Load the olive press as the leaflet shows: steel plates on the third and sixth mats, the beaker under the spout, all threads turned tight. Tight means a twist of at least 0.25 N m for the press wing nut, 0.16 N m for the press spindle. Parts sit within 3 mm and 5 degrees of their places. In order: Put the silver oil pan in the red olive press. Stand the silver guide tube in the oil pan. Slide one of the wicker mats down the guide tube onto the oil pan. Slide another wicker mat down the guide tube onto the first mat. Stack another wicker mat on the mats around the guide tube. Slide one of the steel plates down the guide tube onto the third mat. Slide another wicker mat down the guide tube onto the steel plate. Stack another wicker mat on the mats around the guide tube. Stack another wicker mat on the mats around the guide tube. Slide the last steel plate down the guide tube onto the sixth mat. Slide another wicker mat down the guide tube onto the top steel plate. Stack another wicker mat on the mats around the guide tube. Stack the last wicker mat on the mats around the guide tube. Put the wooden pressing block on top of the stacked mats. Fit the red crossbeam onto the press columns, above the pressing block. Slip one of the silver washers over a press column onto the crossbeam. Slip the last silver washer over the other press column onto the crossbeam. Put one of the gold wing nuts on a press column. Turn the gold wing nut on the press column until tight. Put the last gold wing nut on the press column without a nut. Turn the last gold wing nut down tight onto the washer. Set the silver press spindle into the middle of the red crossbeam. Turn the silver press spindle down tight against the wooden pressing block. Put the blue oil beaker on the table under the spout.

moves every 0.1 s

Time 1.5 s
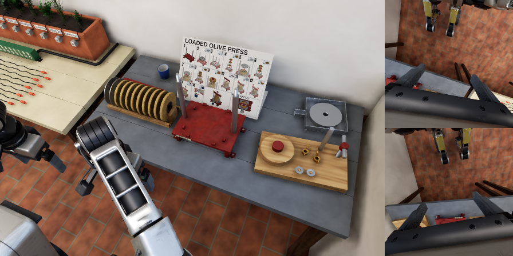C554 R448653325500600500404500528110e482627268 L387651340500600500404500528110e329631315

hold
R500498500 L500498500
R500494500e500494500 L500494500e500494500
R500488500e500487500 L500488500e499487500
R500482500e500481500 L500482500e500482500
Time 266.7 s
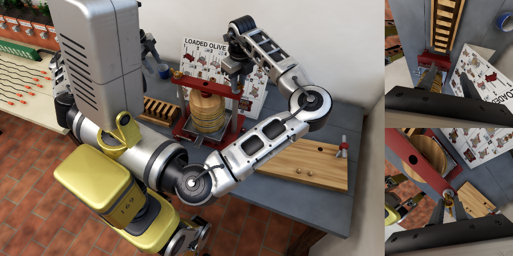C554 R526663413499600500582501558023e556616348 L447683469531594486542499591056e369652444

R498506502
R500505499
R500505500
R500506500
R500506500
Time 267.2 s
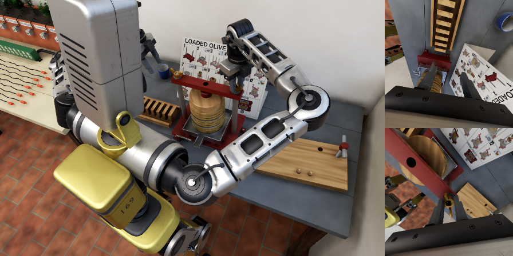C554 R525666414499600500581501558023e557618349 L447683469531594486542499591056e369652444

hold
R500504500
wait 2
R500504500500500500540
R500504500500500500540
R500502500500500500533
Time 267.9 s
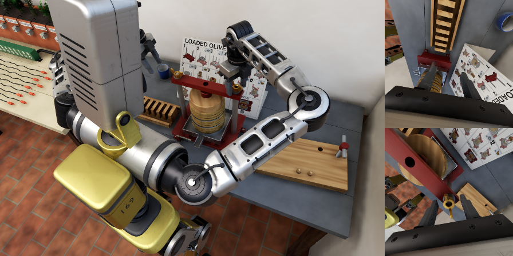C554 R525667414499600500581501558052e557618349 L447684469531594486542499591056e369652444

hold
hold
hold
R498499497
R494498491
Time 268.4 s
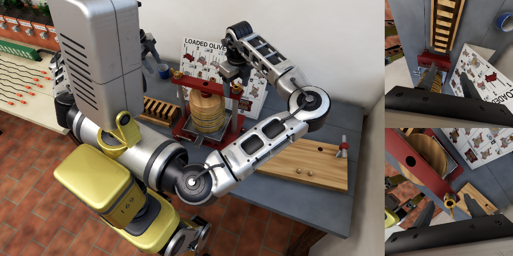C554 R525667412499600500582501558070e557618348 L447683469531594486542499591056e369652444

R494497484
R498498480
R498500479
R492501480
R484500485
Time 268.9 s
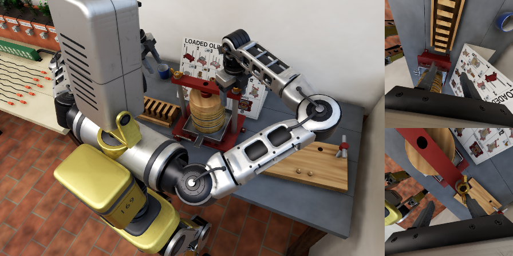C554 R522666403500600500582500558071e560618342 L448683469531594486542499591056e369652444

R478500491e496493504
R476500500
R477500510
R483500518
R491501522
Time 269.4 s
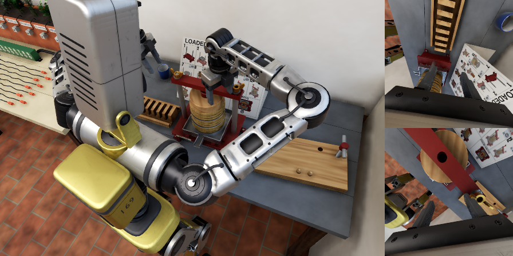C554 R511666406500600500582500558070e556615349 L447683469531594486542499591056e369652444

R501501523
R510500521
R518500516
R523500509
R524501500
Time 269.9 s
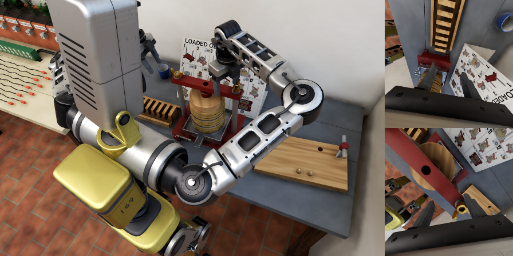C554 R518666414499600500581501558070e554617353 L447683469531594486542499591056e369652444

R522501490
R516500483
R509500478
R500500476
R490500478
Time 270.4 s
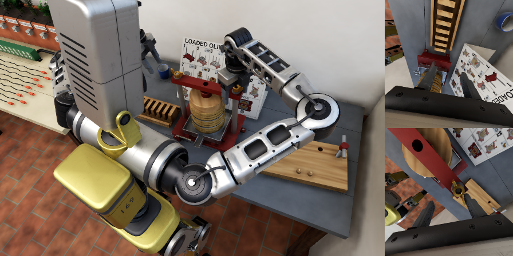C554 R523666405500600500581500558070e560618343 L447683469531594486542499591056e369652444

R482500484e500494495
R478500492
R476500501
R477500509
R483500517
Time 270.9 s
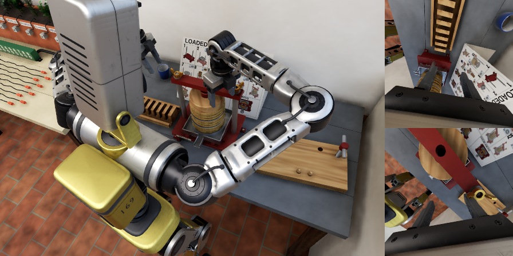C554 R512667404500600500582500558070e557615346 L447683469531594486542499591056e370652444

R491500522
R501501523
R510501522
R518501516
R522500509
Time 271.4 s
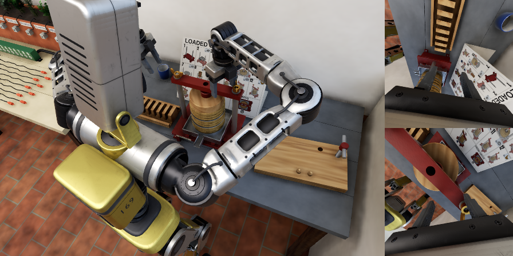C554 R516667414499600500581501558070e554616353 L447683469531594486542499591056e369652444

R524500500
R523500491
R517500483
R508500477
R499500476
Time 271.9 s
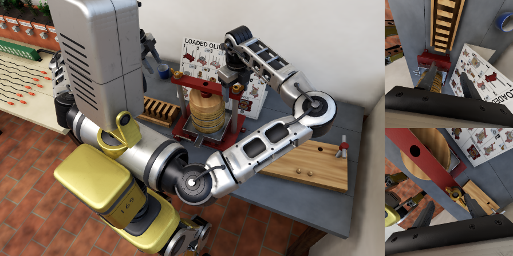C554 R524667406499600500581500558070e559618345 L447683469531594486542499591056e370652444

R490500478
R483501484e500494496
R478501491
R476500500
R477500510
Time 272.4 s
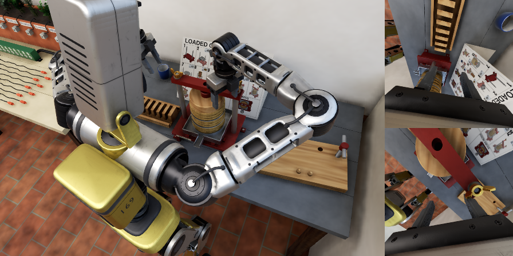C554 R514667402500600500582500558070e558616344 L448683469531594486542499591056e369652444

R483500518
R491500522
R500500523
R510501522
R518501516
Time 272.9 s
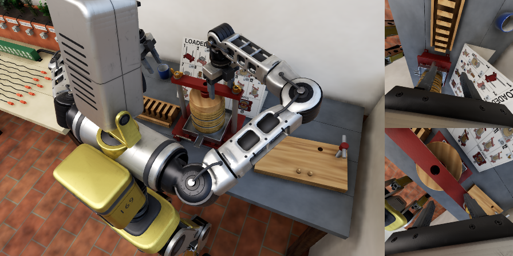C554 R513667413499600499582501558070e553616353 L447683469531594486542499591056e369652444

R522501509
R524500500
R523500491
R517500483
R509500478
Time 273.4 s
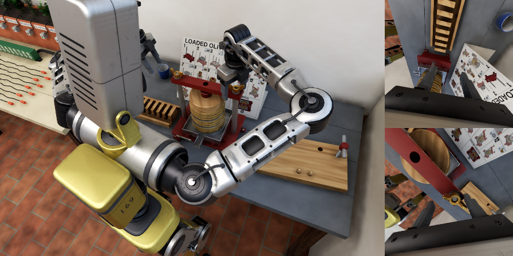C554 R524667409499600500581500558070e558618347 L447683469532594486542499591056e369652444

R500500477
R490500479
R482500484
R478500491e496493503
R476500500
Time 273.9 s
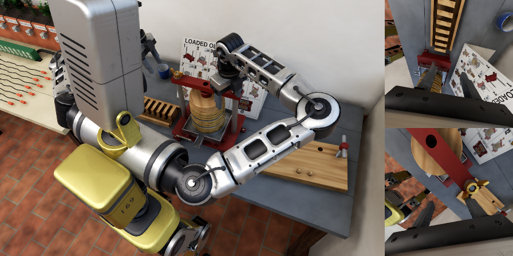C554 R516667401500600500582500558071e559617342 L448684469531594486542499591056e369652444

R477500509
R483500517
R491501522
R500501523
R509500521
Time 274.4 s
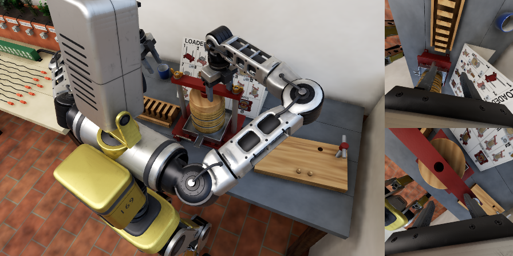C554 R512668411499600500582501558070e554616352 L447683469531594486542499591056e370652444

R517500516
R522500509
R524501501
R523501491
R517500483
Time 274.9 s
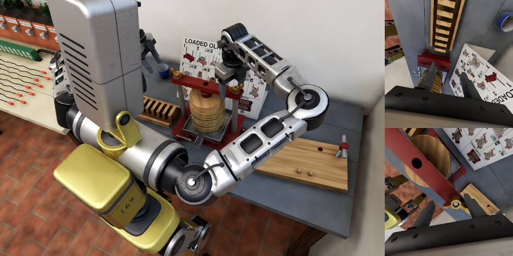C554 R522668412499600500581501558070e556618349 L447683469532594486542499591056e369652444

R509500478
R501500479
R496500483
R493500488
R492500492
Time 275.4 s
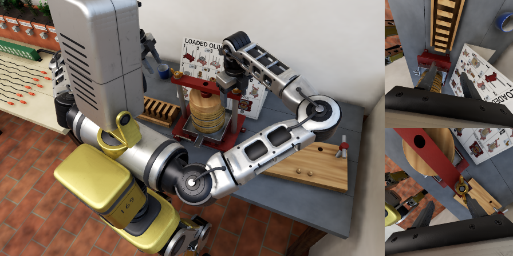C554 R522668403500600501582500558072e560618342 L448684470531594486542500591056e370652444

R493500494
hold
hold
hold
R500496498
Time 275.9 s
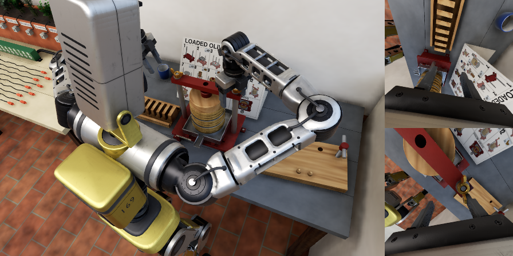C554 R522668403500600501582500558072e560618342 L448684470531594486542500591056e370652444

R504491501
R503481502e497489499
R503475501
R505481500500501500500
R512492498501503499500
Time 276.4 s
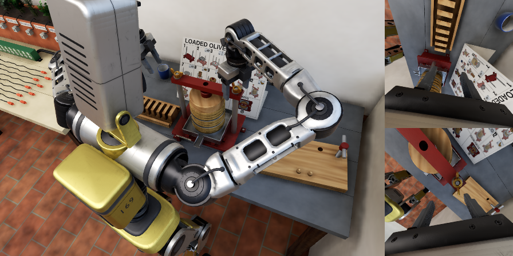C554 R524659403500600500582500557070e559614341 L447683469531594486542499591056e369652444

R526505495502506499500
R538514493502509499500
R545519492502511499500
R547521492503512498500
R547522491503512498500
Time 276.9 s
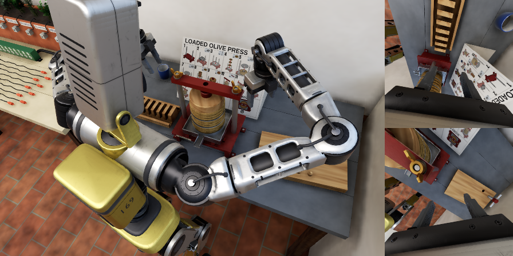C554 R546667398503600505591496540070e564620328 L447683469532594486542499591056e369652444

R547522491503512499500
R547522492503512499500
R546522493504511499476e504511479
R546523493504512500500e503510482
R546524493504512500500e502510484
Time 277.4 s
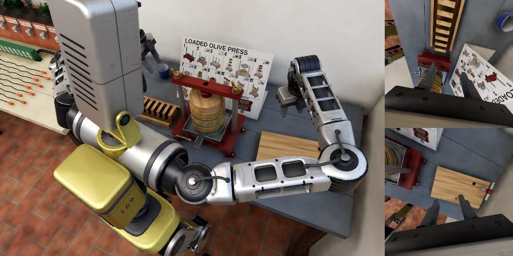C554 R572680393505599510598493518046e567628316 L447683469531594486542499591056e369652444

R545526493503512500500e502512489
R544526494504511500500e502513492
R544527496504511500500
R544528496504512500500
R543529496504512501500
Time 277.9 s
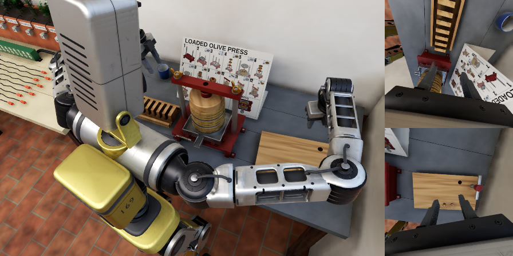C554 R597695390507599516600494495046e568634313 L447683469531594486542499591056e369652444

R543529496504512501500
R543528496505511501500
R543527497505511501500
R540525497505511501500
R536523498504510501500
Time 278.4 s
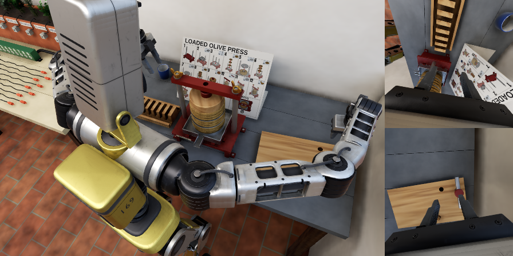C554 R618709387508597522597497476046e568642320 L447683469531594486542499591056e369652444

R527517498503507501500
R517511500503504501500
R508505501502502500500
hold
hold
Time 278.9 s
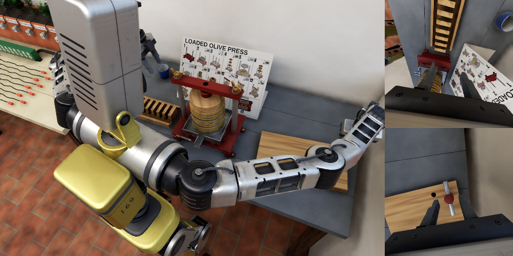C554 R626714386508597525595500468046e567647327 L447683469531594486542499591056e369652444

hold
hold
R499512501
R499524502499499501500
R499528501
R499524501
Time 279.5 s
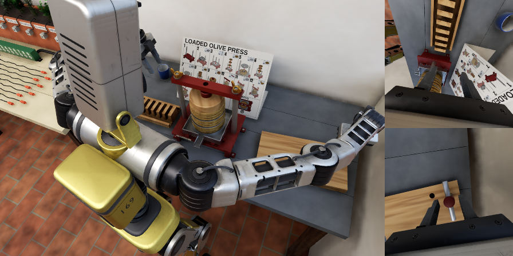C554 R626723386507597524595500469046e565652332 L447683469531594486542499591056e370652444

R500514500
hold
hold
R500500499500500499460
R500500499500500500460
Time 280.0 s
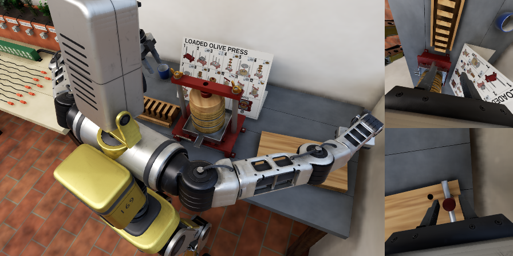C554 R626726386508597524595500469038e565654333 L447683469531594486542499591056e370652444

R500500500500500500462
hold
hold
hold
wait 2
R500485501
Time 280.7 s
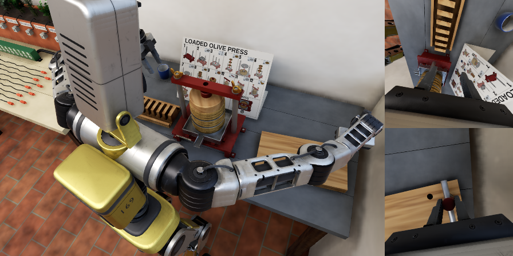C554 R626726386508597524595500469027e565654333 L447683469531594486542499591056e370652444

R500470501
R496467502501498500500
R489474505500495500500
R478474509500491500500
R467470514500488501500e504480483
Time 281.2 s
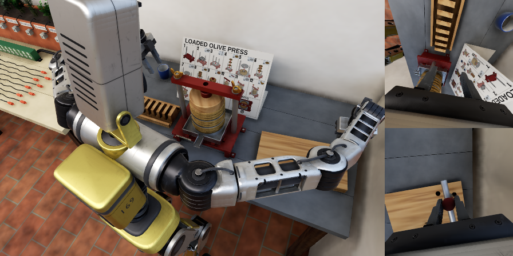C554 R621712389506597524597500477027e567645325 L448683469531594486542500591056e370652444

R461468516500486501500
R460468518500485501500
R460469518500485500500
R459469518501485500500
R459469517501485501500
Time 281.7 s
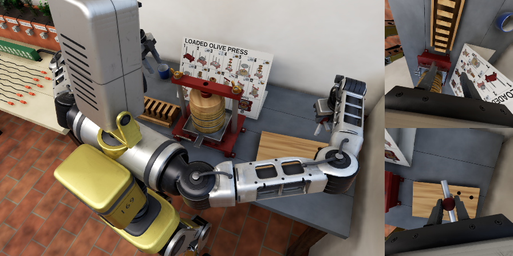C554 R599695399499597525600499504027e568637320 L447683469531594486542499591056e370653444

R459469517500485501500
R459469518500485500500
R459469518500485500500
R459469517500485501500e496484513
R459470517500486501500
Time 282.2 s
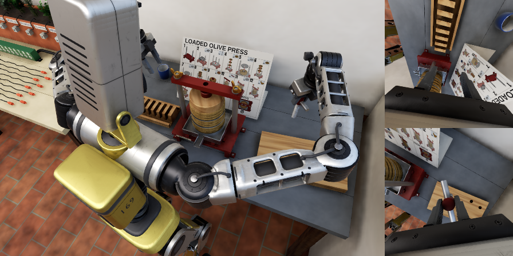C554 R579680408492597524595500530027e567630325 L447683469531594486542499591056e370653444

R459470517500486500500
R458470516500485500500
R458470516500485500500
R458471515500485500500
R458471515501486501500
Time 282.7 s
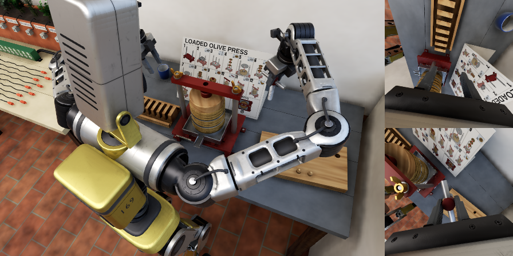C554 R554662419486597520582500558027e563623336 L447683469531594486542499591056e370652444

R457472514500486501500
R457472514500485500500
R456473513500485500500
R455475511500485500500e481484523
R454476510501485500500e480484522
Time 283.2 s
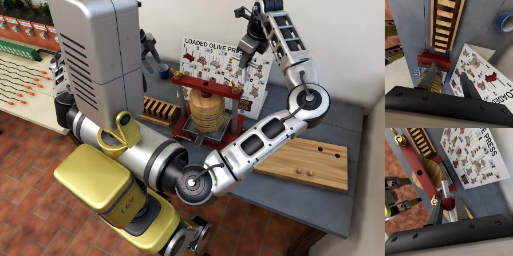C554 R533649426480597516565501576027e555615350 L447683469531594486542499591056e370652444

R452480507501485500500e480488521
R450486503500486501500e481491519
R452494498500489501500
R457500494500492500500
R469503493500496500500
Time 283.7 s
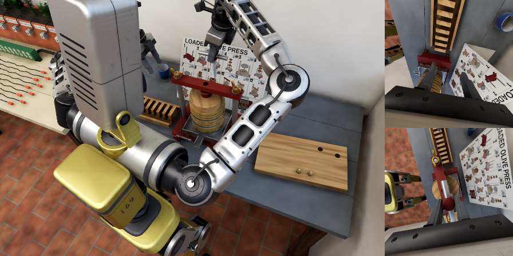C554 R504643428477597510542500591027e546610360 L447683469531594486542499591056e370652444

R480503494
R491502496
hold
hold
hold
hold
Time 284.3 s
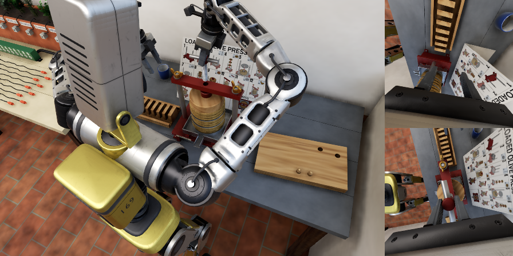C554 R499644427477597510542501591027e545610360 L447683469531594486542499591056e370652444

R501503498501500501500
R501508497
R501509498
R500507500
R500506500
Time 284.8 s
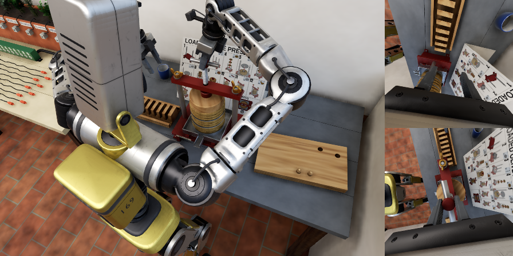C554 R499647426476596511542500591027e547612359 L447683469531594486542499591056e370652444

R500506499
R500505500
R500504500
R501502500
hold
hold
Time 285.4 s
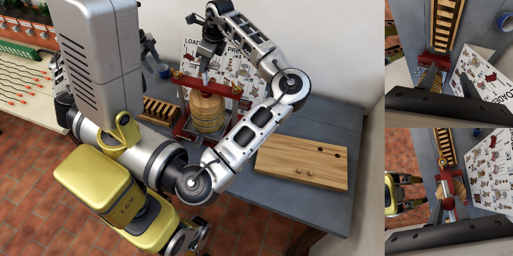C554 R499650426476596511542500591027e548614359 L447683469532594486542499591056e369652444

R501503501500500500540
R501503501500500500540
R500502500500500500540
R499500499500500500540
R499500500500500500529
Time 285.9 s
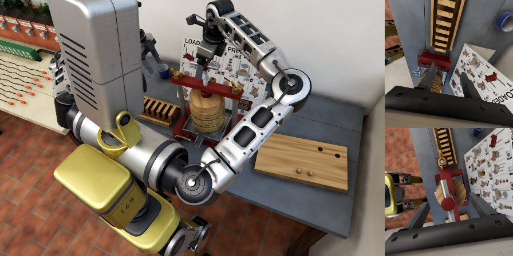C554 R499651426475596511542500591107e548614359 L447683469531594486542499591056e370652444

R500500500
R500499494
R499498483
R503498472
R514499466
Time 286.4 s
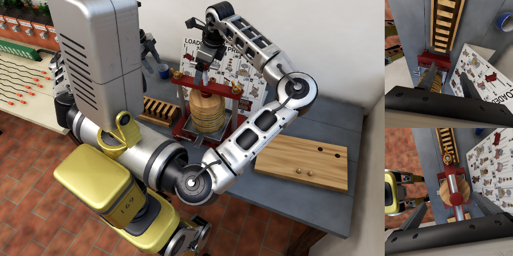C554 R499650419475596511542500591110e552614354 L447683469532594486542499591056e370652444

R511500462
R494500460e513496474
R474500468
R460500484
R457501506
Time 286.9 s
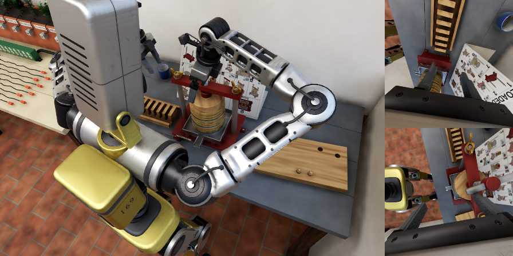C554 R492650402476596511542500591110e555612347 L447683469531594486542499591056e370653444

R465501528
R484501540
R506501543
R526501534
R540502518e510506492
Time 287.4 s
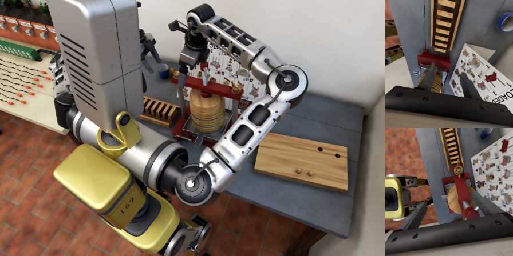C554 R488651421475596510542501591109e546612360 L447683469531594486542499591056e370652444

R543502497
R537501475
R519501462
R498501456
R477500464
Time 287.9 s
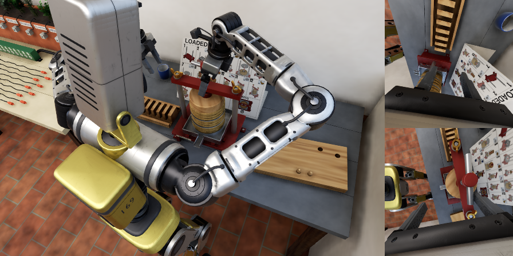C554 R502651410475596511542500591110e557614345 L448683469531594486542499591056e370653444

R461500479
R456500501e481487523
R462501522e474489532
R478501536
R499501543
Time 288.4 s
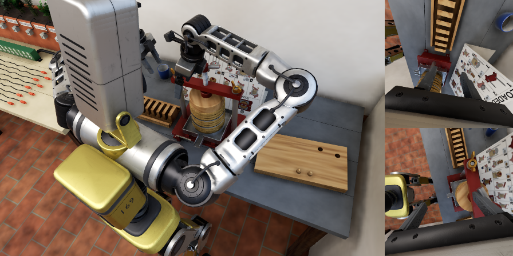C554 R483652411476596510542501591109e548610357 L447683469531594486542499591056e370653444

R520501538
R537501524
R544502502
R541502481
R525501465
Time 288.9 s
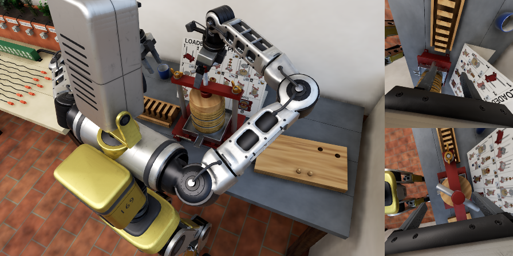C554 R500653418475596511541501591110e553615353 L447683469531594486542499591056e370653444

R504500456e519498467
R482500461e508492480
R464500474
R457500494
R459501516
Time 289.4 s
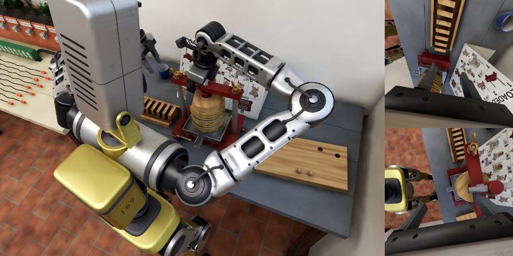C554 R490653403476596511542500591110e554611348 L447683469531594486542499591056e370652444

R473501533
R493501543
R515501540
R533502529
R542502509
